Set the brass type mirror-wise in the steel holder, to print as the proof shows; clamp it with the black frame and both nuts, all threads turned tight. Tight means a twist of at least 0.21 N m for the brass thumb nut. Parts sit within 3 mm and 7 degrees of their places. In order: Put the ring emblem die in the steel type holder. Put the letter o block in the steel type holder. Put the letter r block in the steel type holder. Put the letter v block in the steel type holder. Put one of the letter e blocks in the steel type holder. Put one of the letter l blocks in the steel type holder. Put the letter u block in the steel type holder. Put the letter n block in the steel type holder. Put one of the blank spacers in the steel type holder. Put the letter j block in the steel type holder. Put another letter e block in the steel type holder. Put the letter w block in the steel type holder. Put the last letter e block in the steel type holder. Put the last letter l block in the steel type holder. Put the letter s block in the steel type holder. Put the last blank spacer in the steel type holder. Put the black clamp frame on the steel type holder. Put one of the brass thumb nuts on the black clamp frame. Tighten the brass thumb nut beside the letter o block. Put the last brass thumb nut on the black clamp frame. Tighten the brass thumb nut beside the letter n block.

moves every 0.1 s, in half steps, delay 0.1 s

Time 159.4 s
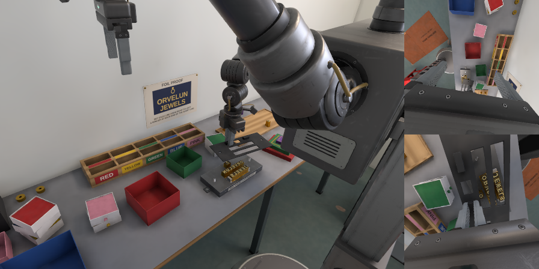C534 R530649448500600500554500416011e562553492 L455551387500600500451500587110e482479330

R463510435499472499500
R481540465500484500500e478536459
R493568485e491560472
R501570499
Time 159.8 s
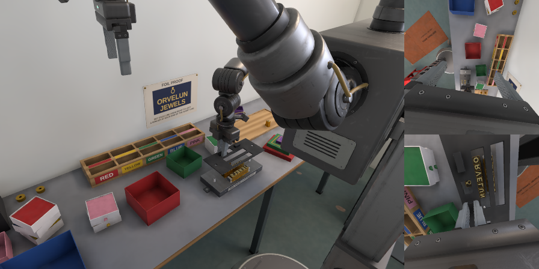C534 R525654439500600500565500424011e556555483 L455551386500600500451500587110e482479330

R500552503
R501526501
R501508499
hold
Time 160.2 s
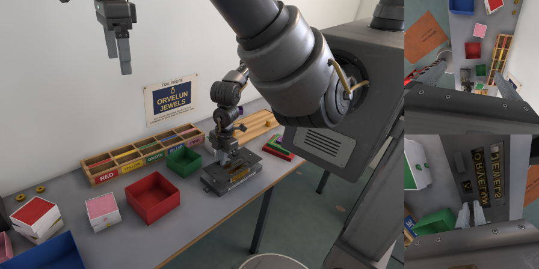C534 R525663439500600499565500424011e557564481 L455551387500600500451500587110e481479329

R501498501
hold
hold
R500498500501500499500
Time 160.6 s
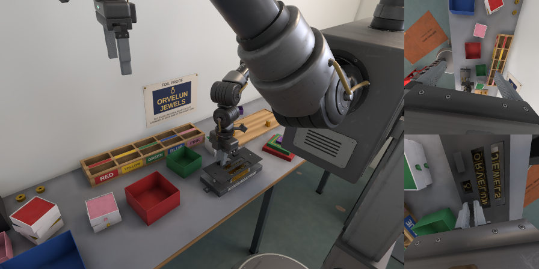C534 R525663439500600499565500424011e557564481 L455551387500600500451500587110e481479329

R500498500
hold
R501502501
R501508501
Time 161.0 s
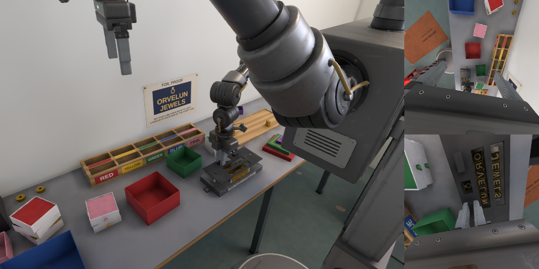C534 R525663439500600500565500424011e557564481 L455551386500600500451500587110e481479329

R501514501497500500500
R500516500
R500516500
R501516499
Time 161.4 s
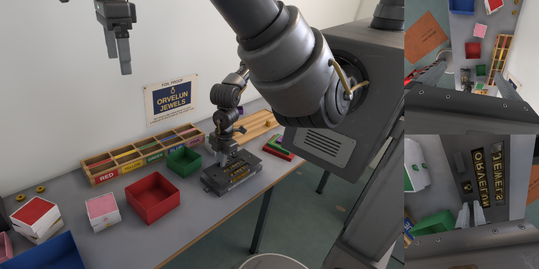C534 R525666439500600499565499424011e557567481 L455551387500600500451500587110e481479329

R501516499
R500516500
R501516501
R501514501
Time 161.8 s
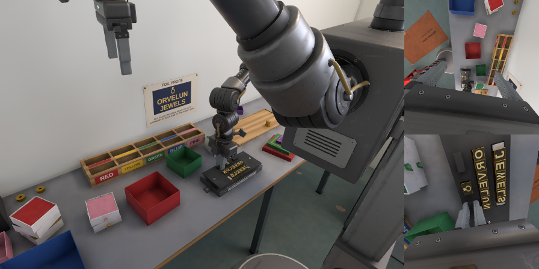C534 R525669439500600499565499424011e558569480 L455551387500600500451500587110e481479329

R501512501
R500506500
R500502500
hold
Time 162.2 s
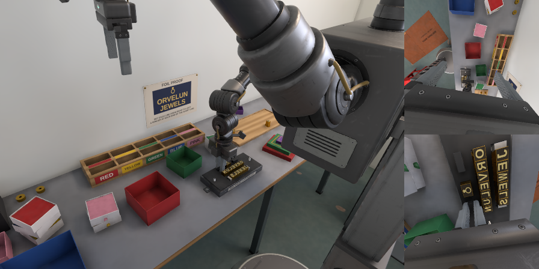C534 R525671439500600499565499424011e558570480 L455551386500600500451500587110e481479329

R500500500
R500500500500500500500
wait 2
R500500500499500501510
R500500500499500501509
hold
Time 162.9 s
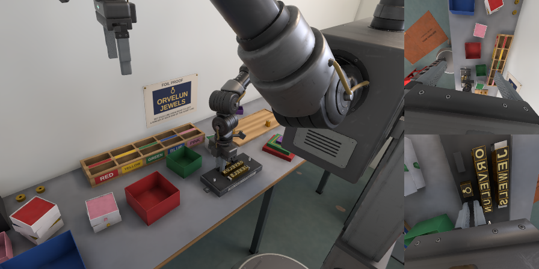C534 R525672439500600500565500424011e557570479 L455551386500600500451500587110e481479329

hold
hold
R500496500
R500486500
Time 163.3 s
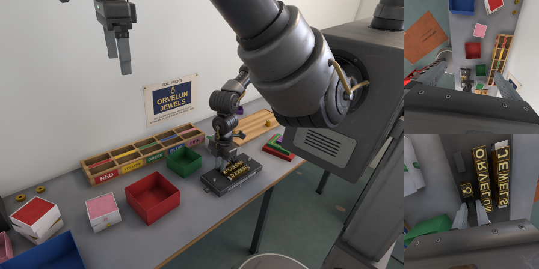C534 R525672439500600499565499424020e558570480 L455551387500600500451500587110e481479329

R501464501
R504440504
R514412514
R527392527501500499540
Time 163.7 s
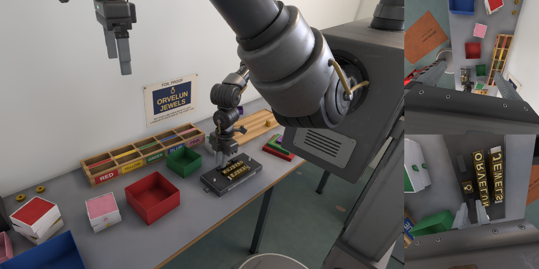C534 R526661440499600499565499424020e558563484 L455551387500600500451500587110e481479329

R550380549
R570376569e550386583
R587378586e572370590
R596384591
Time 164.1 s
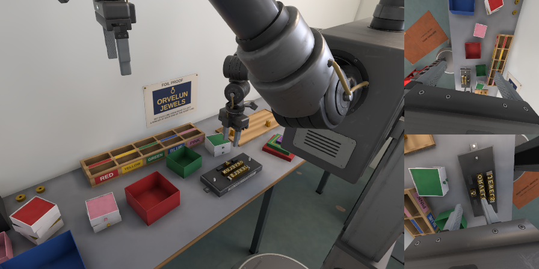C534 R537638451499600500565500424059e566543498 L455551387500600500451500587110e481479329

R600402595
R598426594
R597456592
R596478594
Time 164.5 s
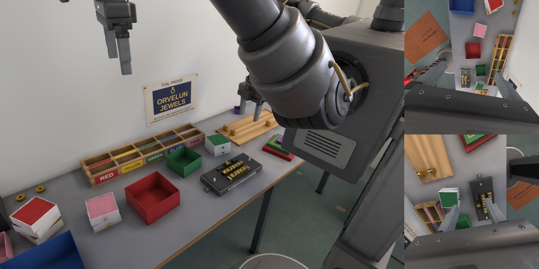C534 R555622469499600500565500424060e588529515 L455550387500600500451500587110e482479329

R597494595e628492564
R596498594e632494554
R597500592e639500547
R597500590e642508536
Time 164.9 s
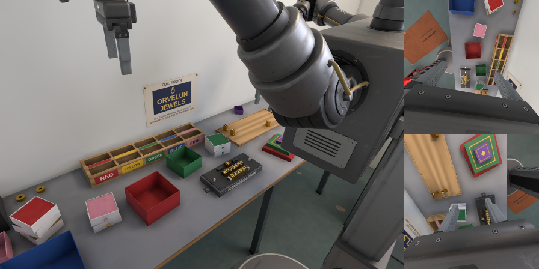C534 R574622487500600499565500424060e614528526 L455551387500600500451500587110e481479329

R596500591e646510526
R594500593e646510514
R594500593e643512503
R596500591
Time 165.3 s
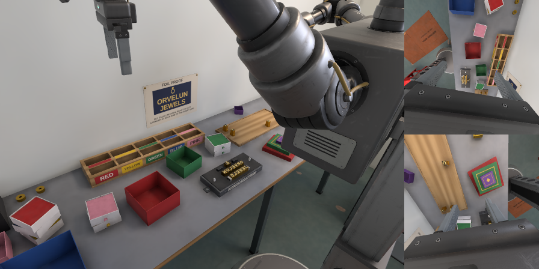C534 R592622505500600499565499424060e642530530 L455551387500600500451500587110e482479329

R594500590
R591500587
R577500576503500500500
R564500563
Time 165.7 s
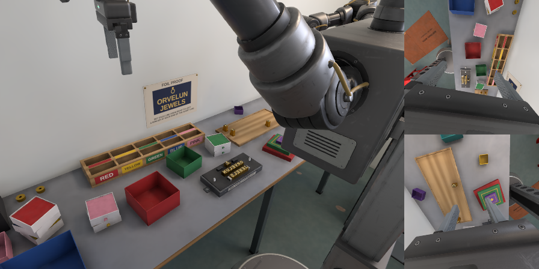C534 R609622522500600499565500424060e666534526 L455550387500600500451500587110e482479329

R540500539
R520498522
hold
hold
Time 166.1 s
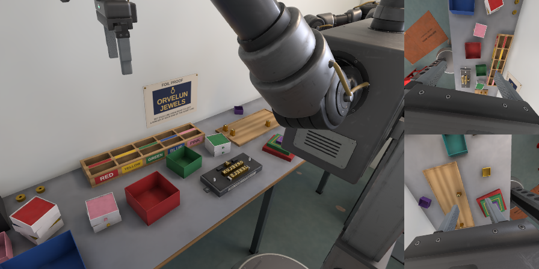C534 R615622527500600500565500424060e672536525 L455550387500600500451500587110e482479329

R500500500
hold
hold
B504500500
B517500500
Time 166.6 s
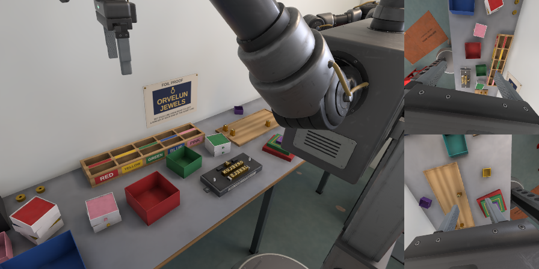C534 R615622528500600500565500424060e672536525 L455550387500600500451500587110e481479330

B533500501
B543500503
B544500504
B536500504
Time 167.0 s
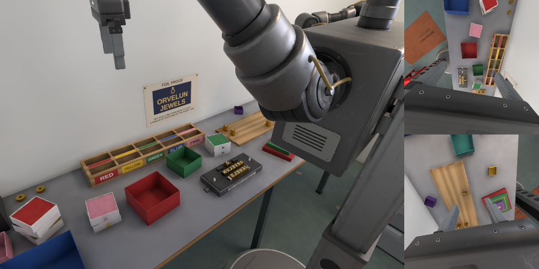C534 R608621535499600501564501423060e665536532 L448550395499600501452499588110e473479338

B520500503
B505500495
B499500477
L520492483 B499500456
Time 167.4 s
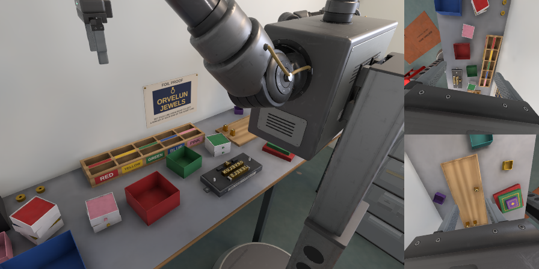C534 R599622544501600500564499423060e660536538 L438551404501600500452501588110e466479346

R510498498 B499500445
L495504520 B500500446
R493508513 B501500458
B501500477
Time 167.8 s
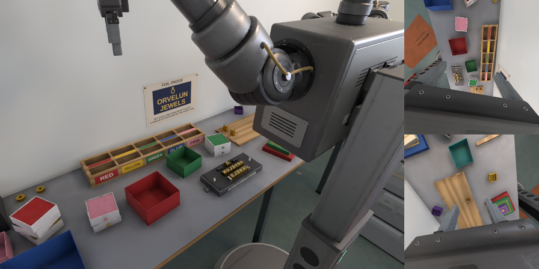C534 R623622540500600500552500415060e681536526 L444550425500600500465500594110e461479366

R497494492 L500498486
hold
R497496494
L497502503
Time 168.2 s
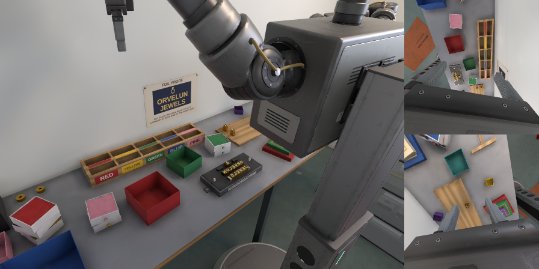C534 R626621538500600500550500414060e682536526 L444550427500600500467500595110e460479367

hold
hold
hold
hold
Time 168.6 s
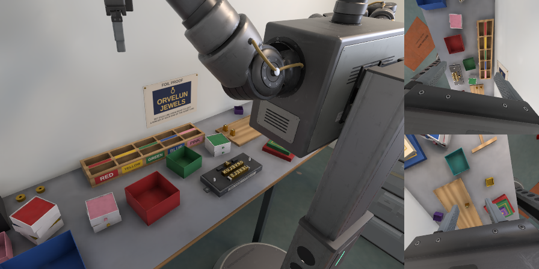C534 R626622539500600500550500414060e682536526 L444551428500600500467500595110e460479367

R500498497
hold
hold
R501508501e500506500 L500506503e500506500
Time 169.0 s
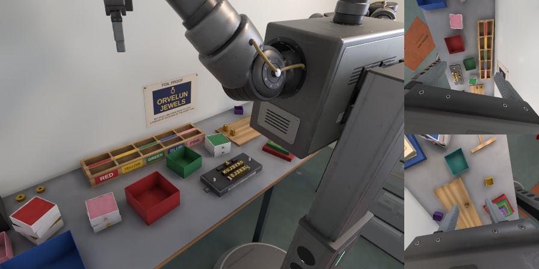C534 R625622538500600500550500414060e682536526 L444551427500600500467500594110e460479366

R501520499e500522500 L501520499e500522500
R500538497e500538500 L500538497e500538500
R499548499e500548500 L499550499e499548499
R499552501e499548501 L499552501e497550500
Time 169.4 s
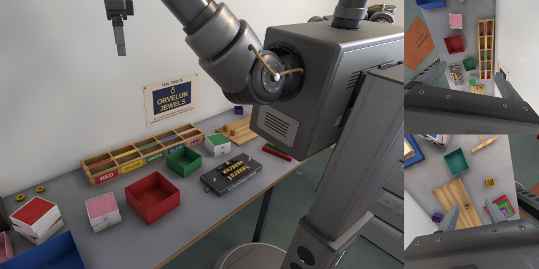C534 R626627538500600500550500414060e682542526 L444555427500600500467500594110e460485366

R499544501e500546500 L501546501e500546500
R500528500e501532499 L501528501e504532501
L501510499
R501500499
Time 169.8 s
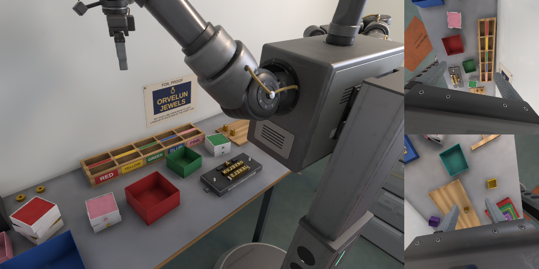C534 R625634539500600500550500414060e682548526 L444563428500600500467500595110e460492367

hold
hold
hold
L494506500500496500460
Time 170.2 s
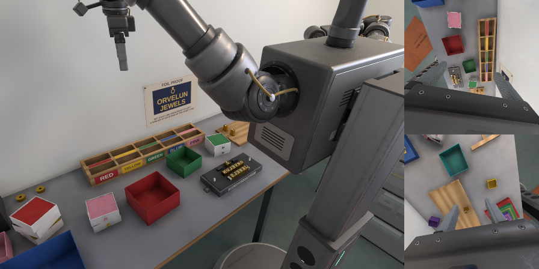C534 R626634538500600500550500414060e682548526 L444563427500600500467500594110e460492367

L486514497500490497460
L463538492503474494460
L438564486506458489460
L411592480508440486460
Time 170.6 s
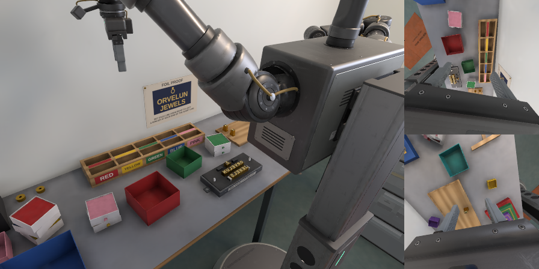C534 R626634538500600500550500414060e682548526 L441566427501600501461500592083e458494366

L392608478513430484471
L384616476515424484500
L382618477518422487500e437618458
L384616478518420490500e443630458
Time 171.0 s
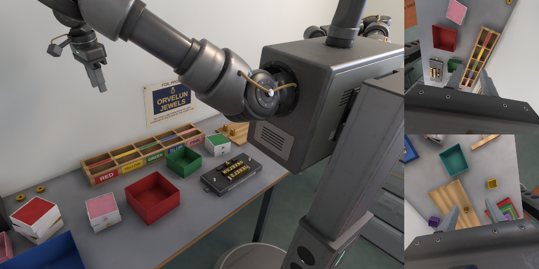C534 R625634538500600500550500414060e682548526 L423585423510599510426500567040e446511361

L382614480518420493500e454628461
L378616478520420494500e466622464
L373616478521420498500e476614468
L374614477521420501500e484600473
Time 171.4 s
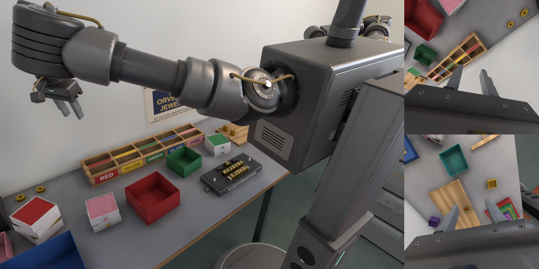C534 R626634538500600500550500414060e682548526 L400607419506596527402501521040e437534355

L373614476523420505500
L373614476523422508500
L377614477521424510500
L395614481517436508500
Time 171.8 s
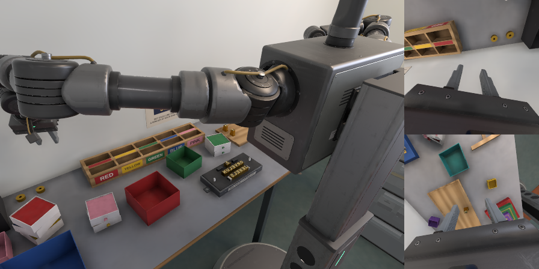C534 R626634538500600500550500414060e682548526 L376630414488592538405500469040e434552352

L416614485514448508500
L450612493509470508500
L476612499506484506500
L492600503
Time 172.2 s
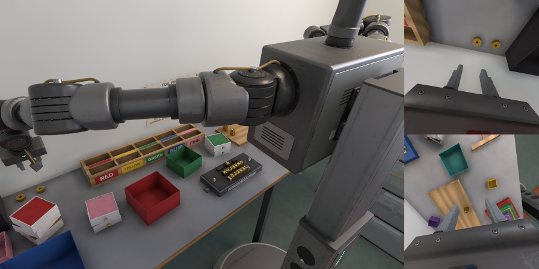C534 R625634538500600500550500414060e682548526 L359654410469587538422500437040e433569360

L499584504
L501556504
L503532503
L500510503
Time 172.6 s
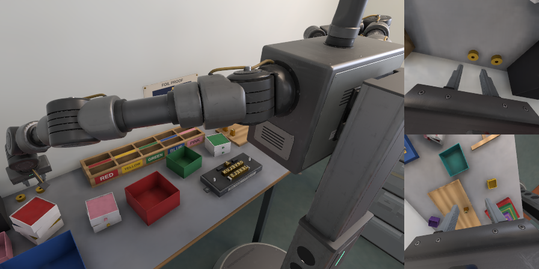C534 R625634538500600500550500414060e682548526 L358669410469587539423500436040e434578365

hold
L501500501
hold
hold
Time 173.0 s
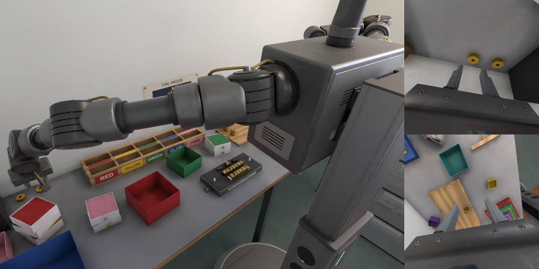C534 R626634538500600500550500414060e682548526 L358670410468586539423500436040e434578365

hold
L503500500500516500500
L504504499500530500500
L504516499500534500500
L503530497500524500500
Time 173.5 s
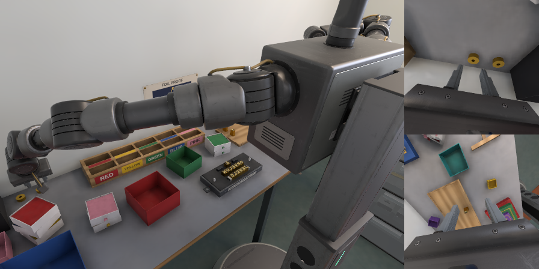C534 R626634538500600500550500414060e682548526 L359670410473587542416500446040e434581367

L503538500500514500500
L500538500
L500526500
L500512500499500501460
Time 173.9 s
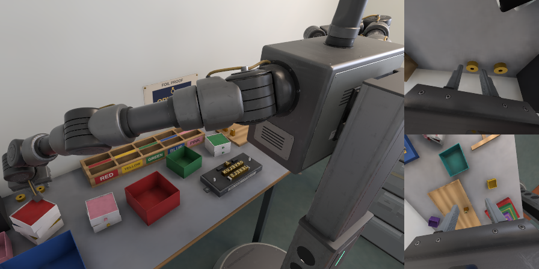C534 R625634538500600500550500414060e682548526 L359676410477587545411500454040e436588373

L500500500
hold
hold
hold
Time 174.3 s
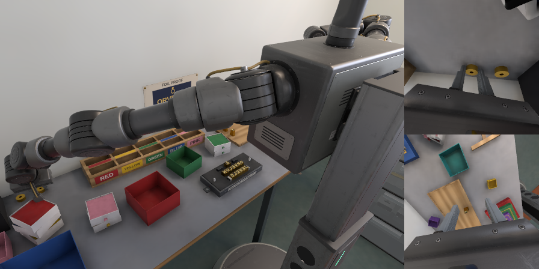C534 R626634538500600500550500414060e682548526 L359678410477587544411500454026e437590374

hold
L500496500
L500486500
L500466500
L501428501
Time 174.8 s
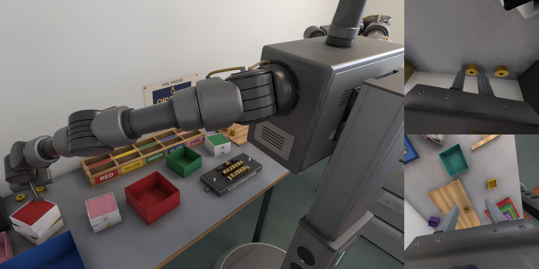C534 R625634538500600500550500414060e682548526 L359676410477587544411499454026e436586372

L508396500
L531396505501506499500
L564420512501512499500
L602456522500520500500
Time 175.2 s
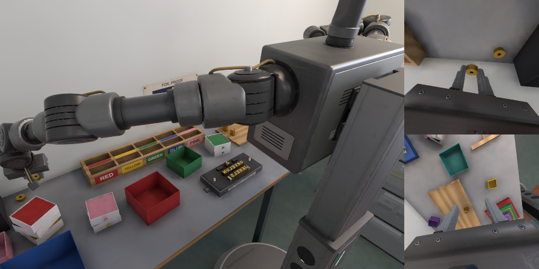C534 R626634538500600500550500414060e682548526 L363659411477587545410500456026e433568357

L630482530499526499500
L650496535500530497500e515476431
L657500537501530499500e515482442
L663500537501532499500
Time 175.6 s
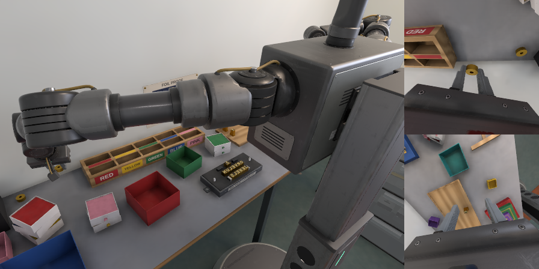C534 R625634538500600500550500414060e682548526 L387655417485587547404499471026e436562343

L662500535501532499500
L662500535500532497500
L659502535500530497500
L660502537499530499500
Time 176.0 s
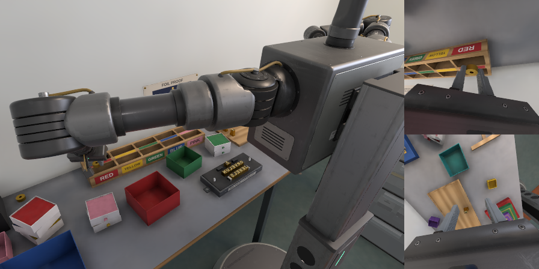C534 R626634538500600500550500414060e682548526 L414655423493587550401499488026e438562338

L660502537500532500500
L662500535501532499500
L659500533501532499500
L659500533500530497500
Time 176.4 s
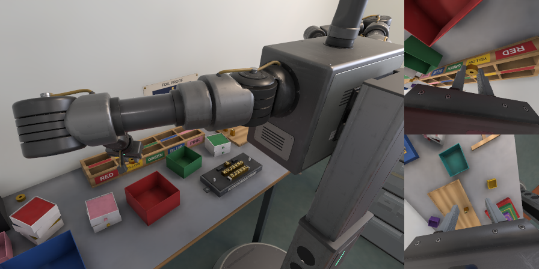C534 R626634538500600500550500414060e682548526 L449655431505587550401499511026e436564344

L656500533499530499500
L657500534499530499500e483516609
L657500534500530500500e488520629
L659500533501530499500e497524643
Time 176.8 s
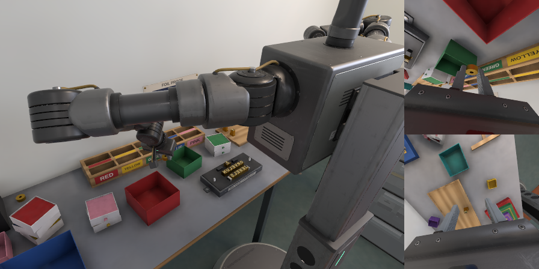C534 R625634538500600500550500414060e682548526 L479655437515587547405500531026e432567364

L657500531501530499500e507526658
L657500531500532500500e523528679
L657500531500532500500e550524698
L657498531499530499500
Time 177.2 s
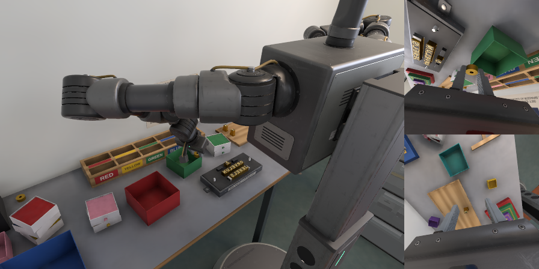C534 R626634538500600500550500414060e682548526 L509655444524587544413499550026e437573397

L657498531499530499500
L654498531500530500500
L647502530500528500500
L620522523500524500500e611520615
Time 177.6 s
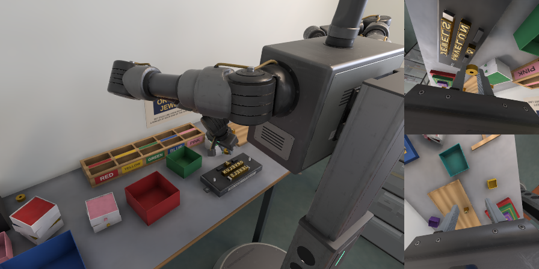C534 R626634539500600500550500414060e682548526 L535655449532587538423500564026e451574426

L586540515500518500500e575544560
L545550505e531562511
L517546503e507558487
L501530499e494536483
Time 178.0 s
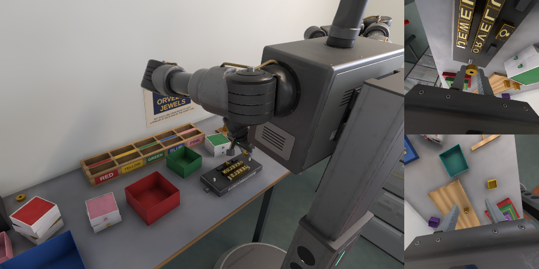C534 R626634539500600500550500414060e682548526 L554662453536587534432500573026e468581442

Le494514492
hold
hold
hold
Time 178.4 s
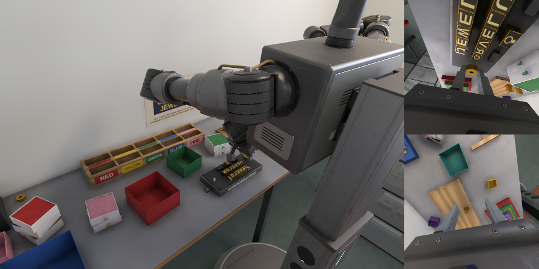C534 R626634538500600500550500414060e682548526 L554665453536587534432500573026e467585440

hold
hold
hold
L503500503
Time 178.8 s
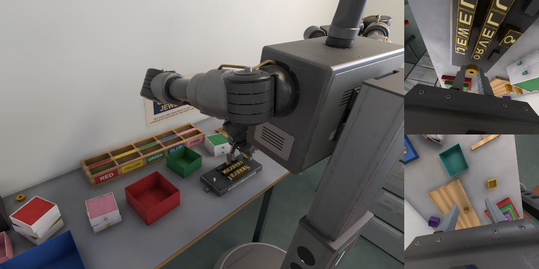C534 R626634538500600500550500414060e682548526 L554665453536587534432500573026e467585440

L507500507
L514502511
L519504515
L516504513
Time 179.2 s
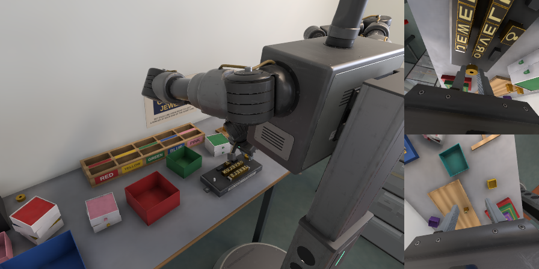C534 R626634538500600500550500414060e682548526 L555666454536587534432500573026e469585441

L511502508
L504502504
L501504501
L500508500
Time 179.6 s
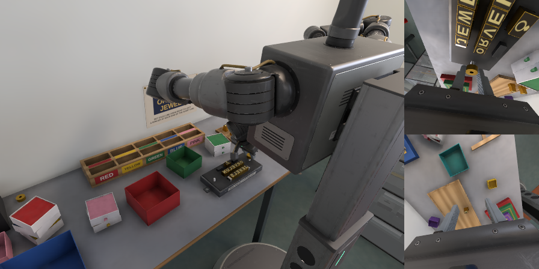C534 R626634538500600500550500414060e682548526 L558666456536587534432500573026e471586443

L501510499
L501510499
L499508499
L497506500
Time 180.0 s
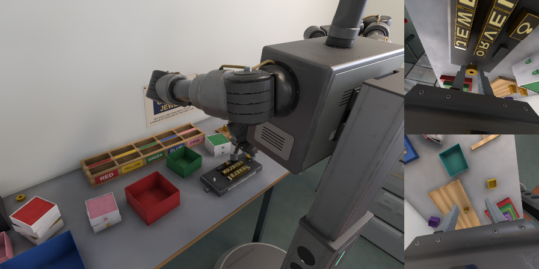C534 R626634538500600500550500414060e682548526 L558668456536587534432500573026e471588442

L497504500
L499502501
hold
L499500501
